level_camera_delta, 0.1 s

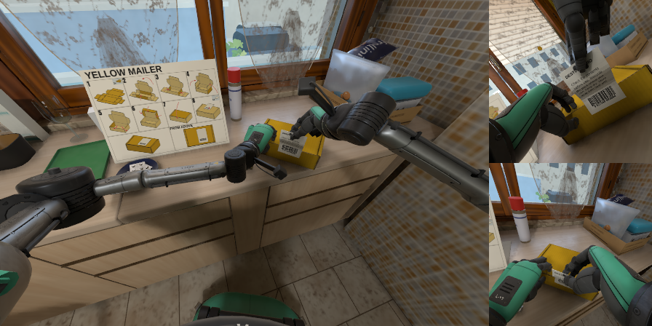R 142 282 386, -40 86 33, 44 -14 89, 0, tips 15 40 124, 24 52 125, 6 52 125, -10 43 56, -22 42 51. L 81 356 444, 30 74 60, -32 67 -67, 17, tips 15 -31 124, 24 -62 125, 6 -63 126, -10 -41 66, -22 -39 60. Base. Head 6 40. Camera 420, -1 72 70, 100 1 0

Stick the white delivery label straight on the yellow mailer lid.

R491509482508500496500t501511496i498495498m500495497r500500500l500500500 L500502500500500500499t500500500m500500500r500500500l500500500 B500500500
